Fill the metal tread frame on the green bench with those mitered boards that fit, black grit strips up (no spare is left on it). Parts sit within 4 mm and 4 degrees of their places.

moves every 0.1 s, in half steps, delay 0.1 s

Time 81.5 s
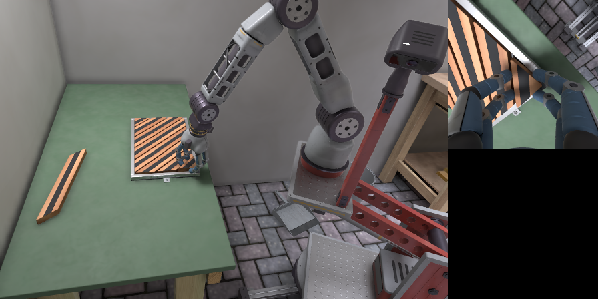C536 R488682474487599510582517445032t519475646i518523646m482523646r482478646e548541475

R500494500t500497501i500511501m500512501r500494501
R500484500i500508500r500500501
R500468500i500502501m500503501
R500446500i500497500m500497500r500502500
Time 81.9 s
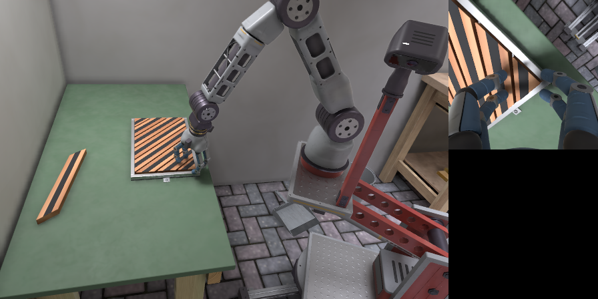C536 R488681474487599510582517445051t519468647i518535646m482535646r482466647e549540475

R500428500500500497500t500496500i500499500m500499500r500497500
R499418501493500490500t500492500i500503500m500503500r500493500
R499422501489500483500t500490500i500508500m500508500r500490500
R499434501486500483500t500492500r500492500
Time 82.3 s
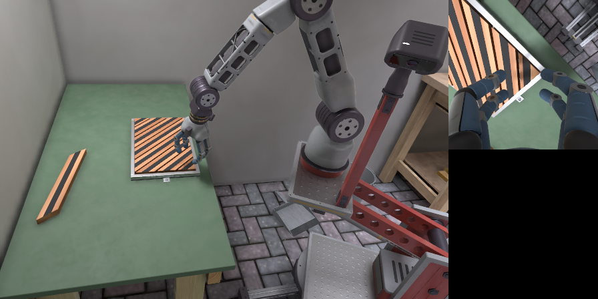C536 R488667474489599509582514445055t519465647i518536646m482536647r482465647e558534477

R499446499489500486500i500505500
R497460500490500490500
R497476500
R499490501497500497500
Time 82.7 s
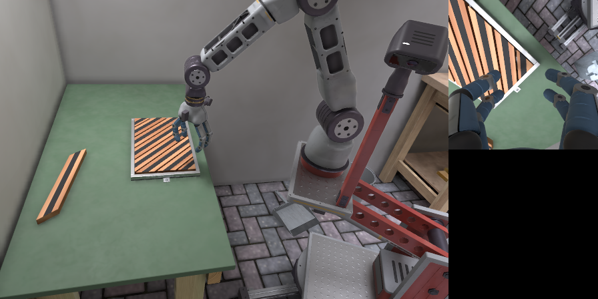C536 R488656474499600501583502444069t519457647i518542647m482542647r482458647e561532479

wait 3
R500500500
hold
hold
R503500500
hold
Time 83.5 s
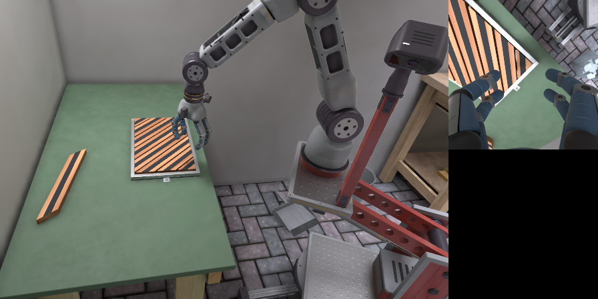C536 R488654474500600500583500444069t519457647i518543647m482543647r482458647e561532480

hold
hold
hold
hold
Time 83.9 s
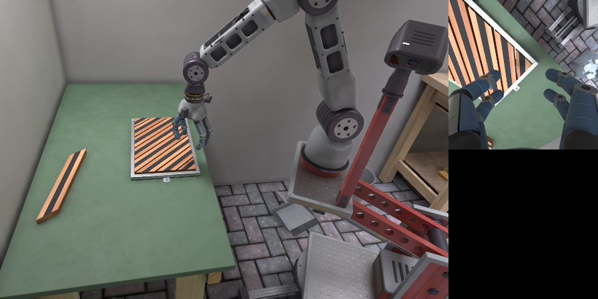C536 R488654474500600500583500444069t519457647i518543647m482543647r482458647e562532480

hold
hold
hold
hold
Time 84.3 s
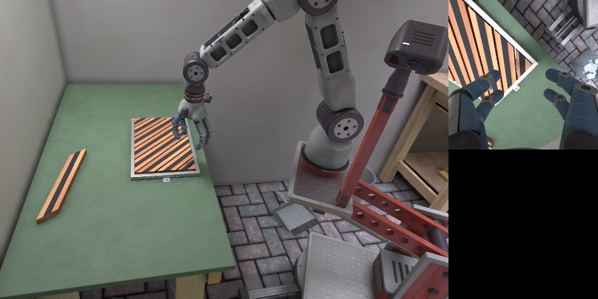C536 R488654474500600500583500444069t519457647i518543647m482543647r482458647e562532480

hold
hold
hold
hold
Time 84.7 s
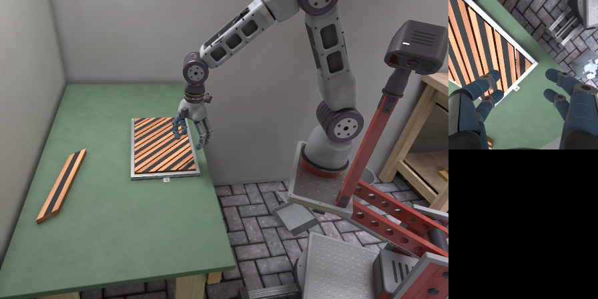C536 R488654474500600500583500444069t519457647i518543647m482543647r482458647e562532480

done
